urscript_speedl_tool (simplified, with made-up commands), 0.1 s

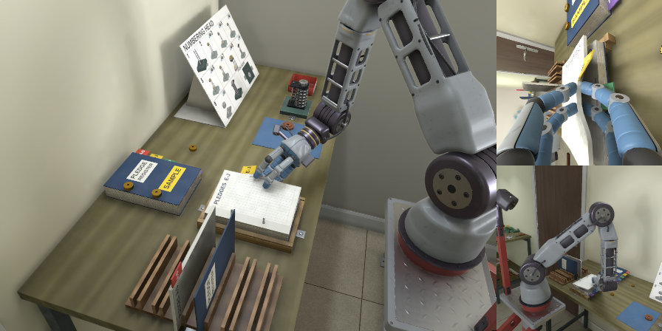R 72 670 735, -71 47 -52, 17 84 52, 1, tips 18 -9 145, 18 8 146, -18 8 146, -18 -9 146. Base. Camera 747, 3 65 76, 100 -5 0

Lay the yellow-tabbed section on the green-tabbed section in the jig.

speedl(in_tool([0.009, 0.001, -0.008, 0.00, 0.00, 0.00]), a=5)
rq_move(252)
set_thumb([0.000, 0.000, 0.000])
set_index([0.000, 0.013, -0.008])
set_middle([0.000, 0.014, -0.008])
set_ring([0.000, -0.013, -0.008])
set_base([0.000, 0.000, 0.00])
